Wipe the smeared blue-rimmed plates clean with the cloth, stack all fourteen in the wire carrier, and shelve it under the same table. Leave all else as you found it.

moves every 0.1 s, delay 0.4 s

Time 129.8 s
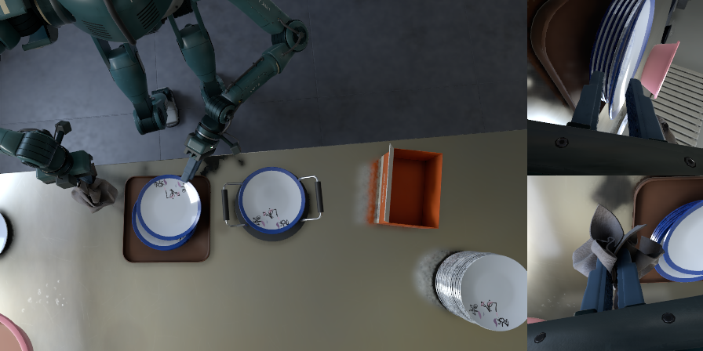C582 R384755282504598483598500522007e311710313 L441784286454541421478409465024e512775386

L500499500500500500476
hold
hold
hold
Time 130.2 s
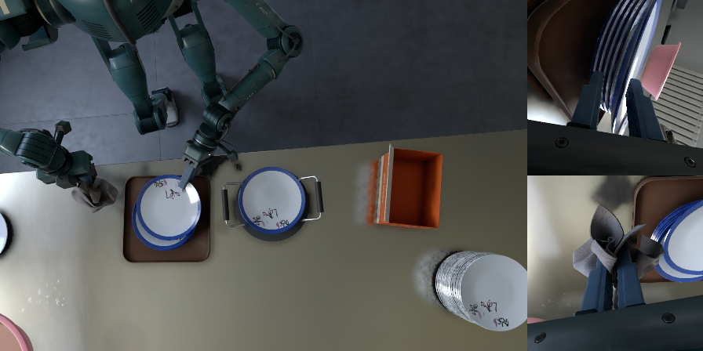C582 R384755282504598483598500522007e311710313 L439786283454541421479409465024e509776384

hold
hold
hold
hold
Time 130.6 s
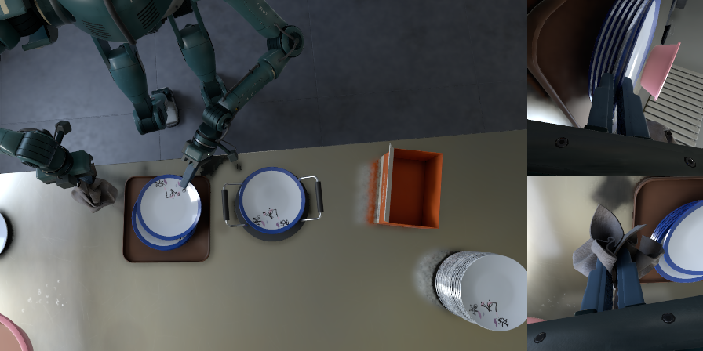C582 R384755282504598483598500522007e311710313 L439786283454540421479409465004e509776384

L501494501499500501500
L502485501498499502500
L504474500495499503500
L506469500494499504500e503498503
L512464502496498503500
L519462503498496501500
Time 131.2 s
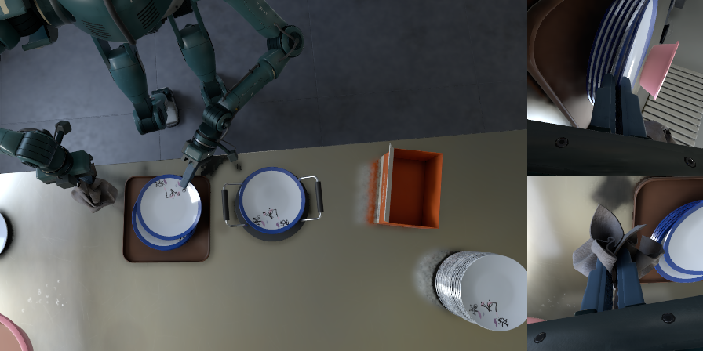C582 R384755282504598483598500522007e311710313 L439785283454540421480408466003e510776384

L529464503498493501500
L538473504499491501500
L546485505499490500500
L550494505499489500500
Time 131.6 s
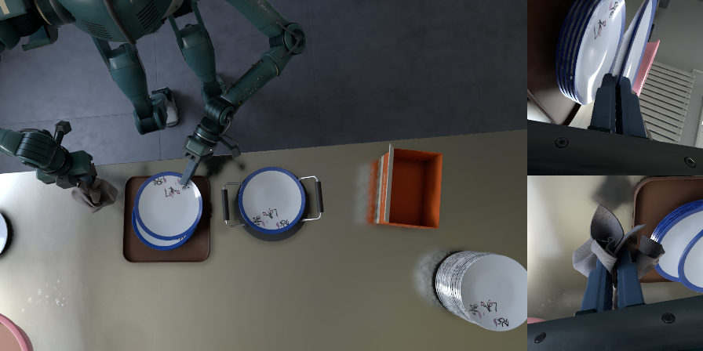C582 R384755282504598483598500522007e311710313 L442773283454534418484406470003e512774385

L551500505499488501500
L552501505499488501500
L552501505500488500500
L552501505500488500500e508492524
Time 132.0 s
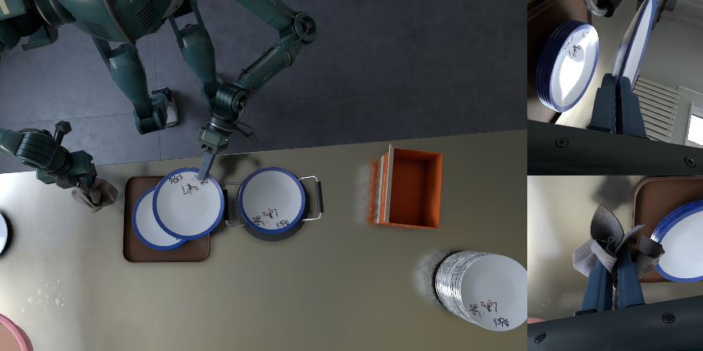C582 R384755282504598483598500522007e311710313 L458761285465533412488406469003e519768390

L549501505499489500500e506493522
L544501505499490500500e506493519
L533501504499493500500
L521500502499495500500
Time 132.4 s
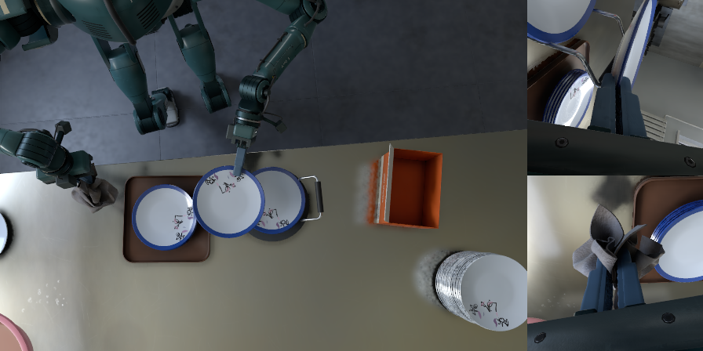C582 R384755282504598483598500522007e311710313 L478761287479533408493405468003e525763402

L511500501
hold
L500499500
hold
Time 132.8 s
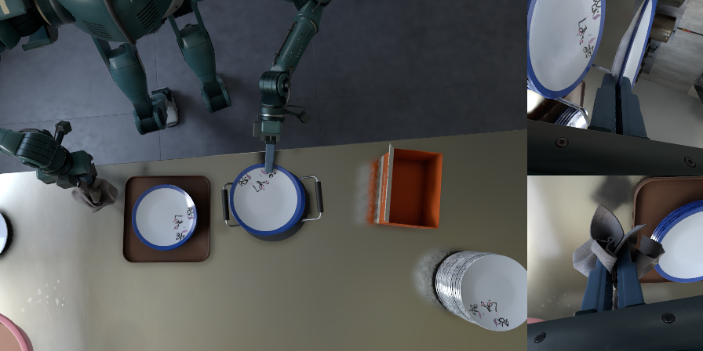C582 R384755282504598483598500522007e311710313 L499762290494533406498405467003e528760410

hold
hold
L499499500
hold
hold
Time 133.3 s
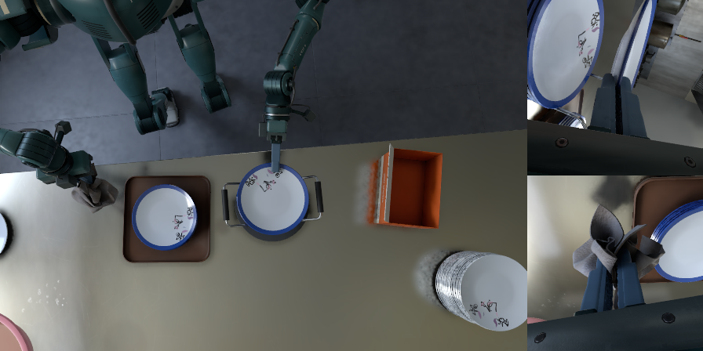C582 R384755282504598483598500522007e311710313 L502762290497533406499406467003e528759411

hold
L499509498503500500500
L499520497507500500500
L499529497507500500500
L500531498505500500500
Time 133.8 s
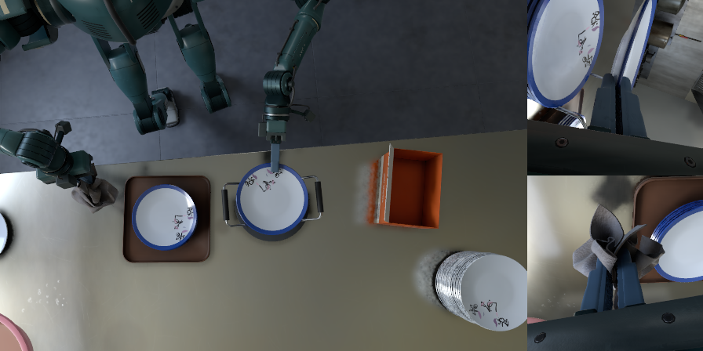C582 R384755282504598483598500522007e311710313 L502762290497533406499406467003e528760411

L500526499503500500500
L501516499502500499513
L499508500
hold
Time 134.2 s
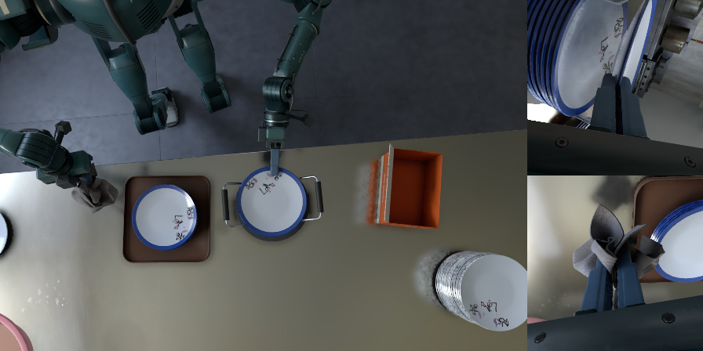C582 R384755282504598483598500522007e311710313 L502770289497541409499409459003e527761409

hold
hold
hold
L500500506507500500500
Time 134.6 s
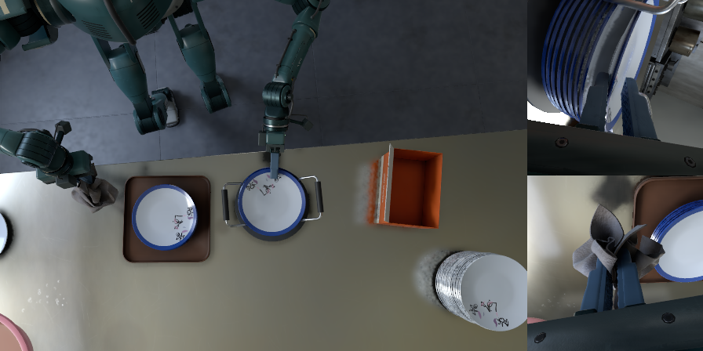C582 R384755282504598483598500522007e311710313 L502778289497544410498410456016e526763408

L500501512515500500500
L499501514518500499500
L499501514518500499508
L500495515517500500500
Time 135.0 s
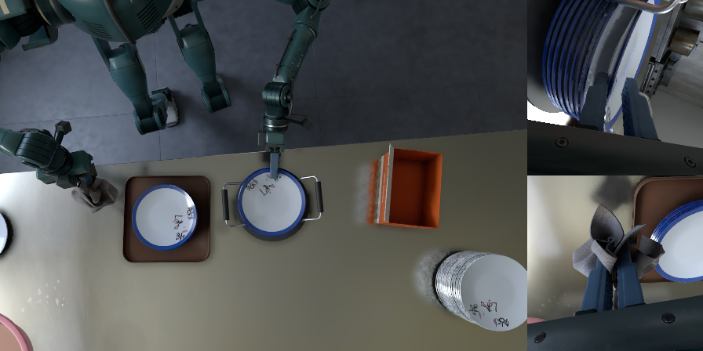C582 R384755282504598483598500522007e311710313 L502779289497545411498411455016e526763408

L498486516514501500500
L483483513510504499500
L466483507506507499500
L454487500502509500500
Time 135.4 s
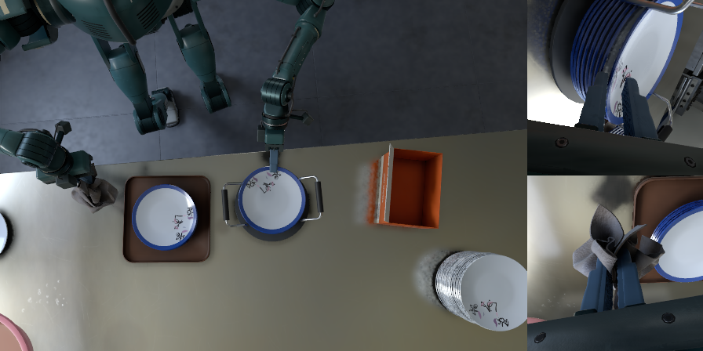C582 R384755282504598483598500522007e311710313 L502779295498567426498426433021e528757405

L448490495500510500500
L447492489499511500500
L448492482499511500500
L454493473499510500500
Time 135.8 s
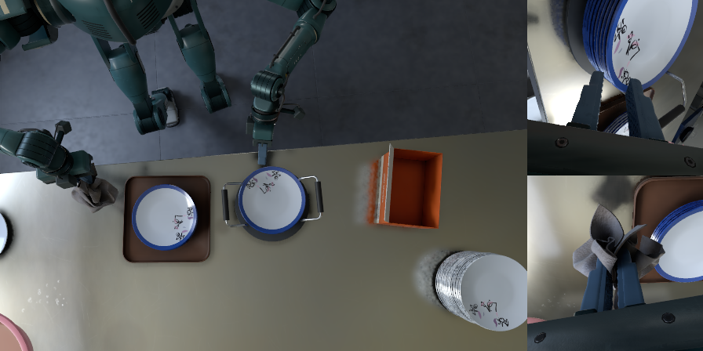C582 R384755282504598483598500522007e311710313 L492771299493576435492435425024e529754398

L458493466500508500500
L462494462500508501500
L464494460499508501500
L465494459499507500500
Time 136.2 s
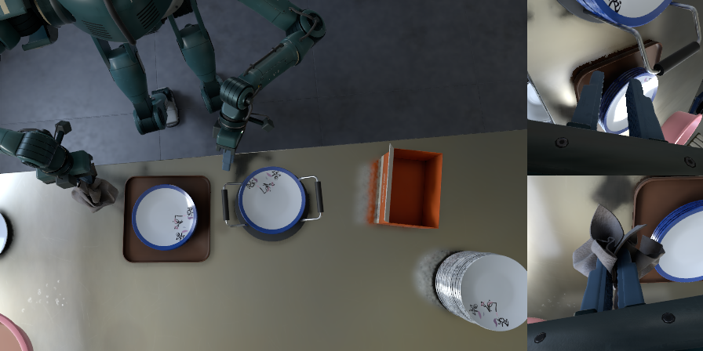C582 R384755282504598483598500522007e311710313 L469768293483575436480434427024e522757383

L466494458499507500500
L468494460499507501500
L470495464499507501500
L477496472499505500500
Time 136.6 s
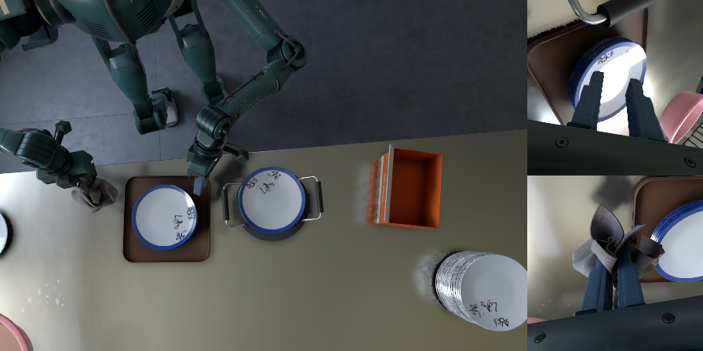C582 R384755282504598483598500522007e311710313 L454766278476575439473434430024e510756364

L486497481499503500500
L494498490
hold
hold
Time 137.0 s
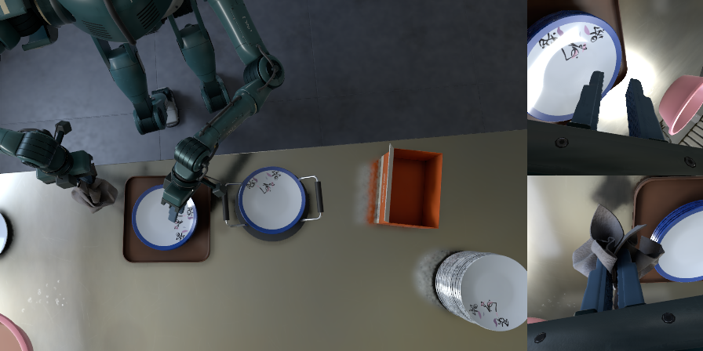C582 R384755282504598483598500522007e311710313 L440763261469575441465434434024e495751350

hold
hold
hold
hold
L501501500
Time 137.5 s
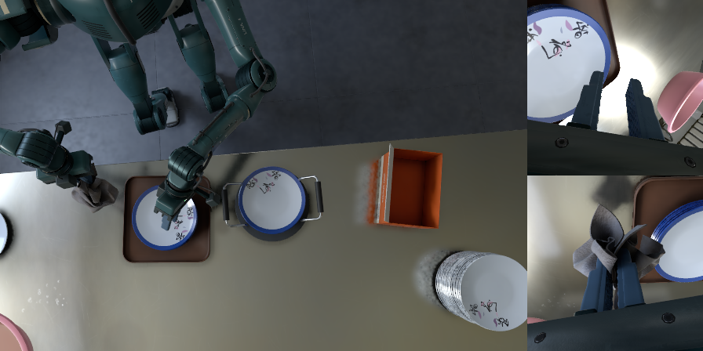C582 R384755282504598483598500522007e311710313 L436763255467574442463433435024e490749347

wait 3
L494506498
L488513496
L480523493499500500500
L475529491498500501500
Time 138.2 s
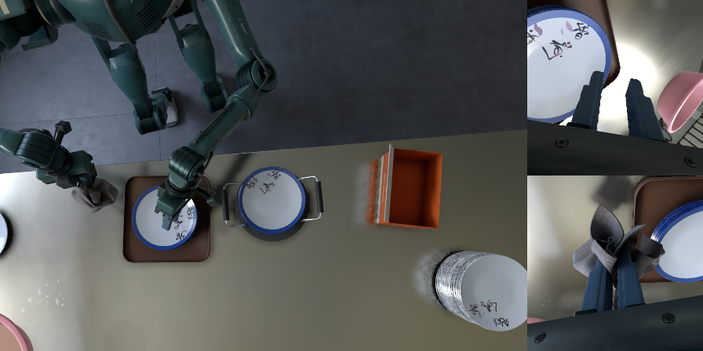C582 R384755282504598483598500522007e311710313 L436763255467574442464433435024e490749347

L472532491
L474532491
L482531494499500500500
L492527497
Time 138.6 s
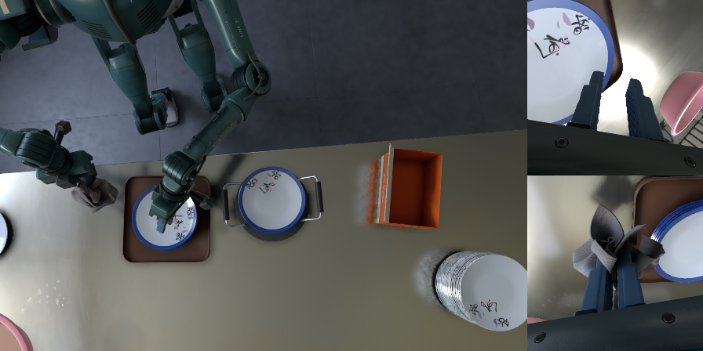C582 R384755282504598483598500522007e311710313 L430770253467574441464432436024e487751346

L498521499
L500514501
L503507506
L506504511
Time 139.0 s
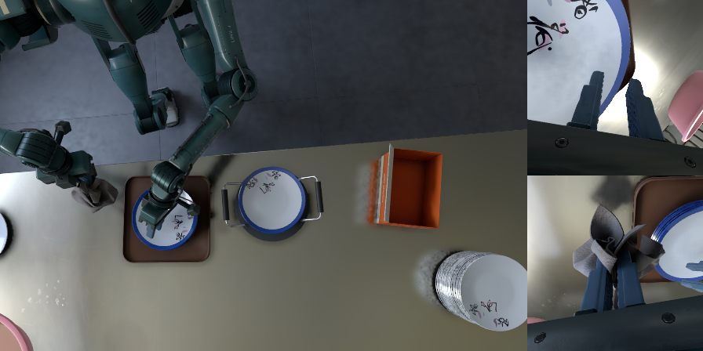C582 R384755282504598483598500522007e311710313 L420784250466573440464431437024e478757345

L509504513
L510505514
L510505514
L508504513
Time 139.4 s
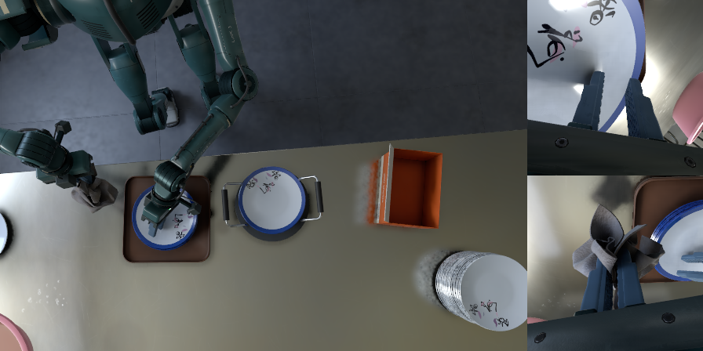C582 R384755282504598483598500522007e311710313 L420788251466572439464430438023e478760346

L504497511501500500500
L500488510
L496475511499500501500
L496468515498500501500
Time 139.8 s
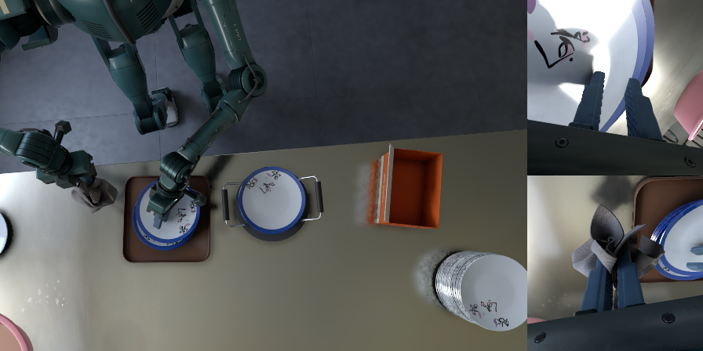C582 R384755282504598483598500522007e311710313 L423788257466571439465430438022e484762350

L506476524495500503500
L517487533491500505500
L525497539489500506500
L526500540489500507500
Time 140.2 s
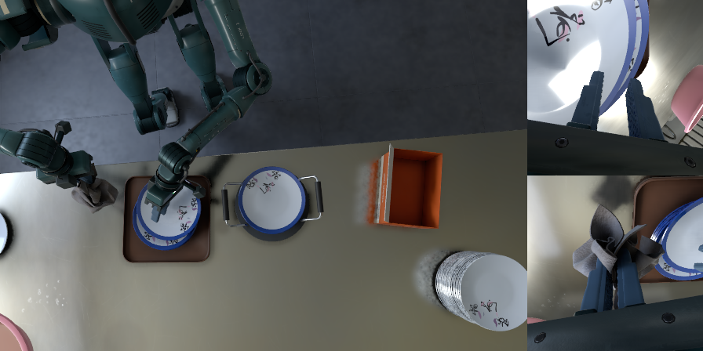C582 R384755282504598483598500522007e311710313 L423781262465570438465429439024e487762351

L527503539489500507500
L526506536490500506500
L520515522491500505500
L513524506493500504500
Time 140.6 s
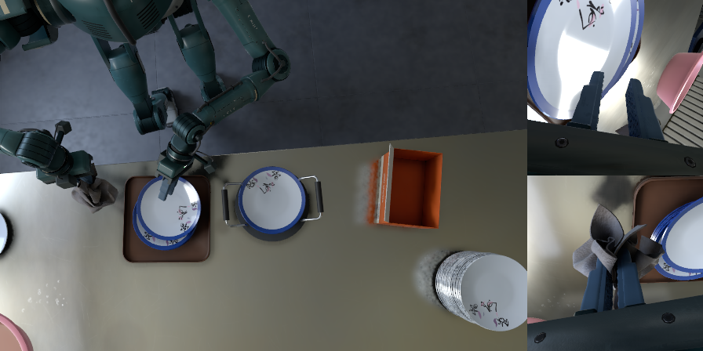C582 R384755282504598483598500522007e311710313 L430775277461559430471419449024e500767362

L505525494495501503500
L498520487
L494513485
L493508486e487508492
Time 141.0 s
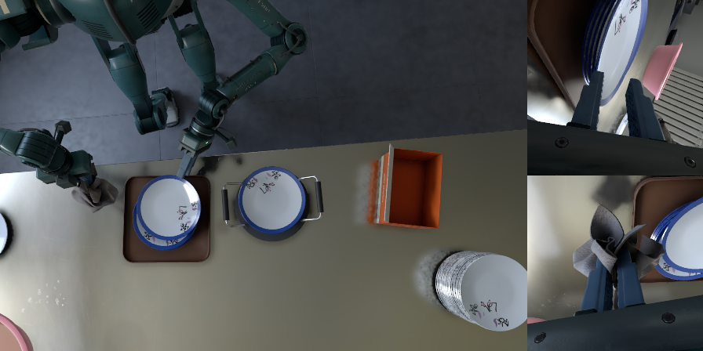C582 R384755282504598483598500522007e311710313 L440780289456544422478410461024e512774384

L495504492e491506495
Le497502499
hold
L500500500500499500476
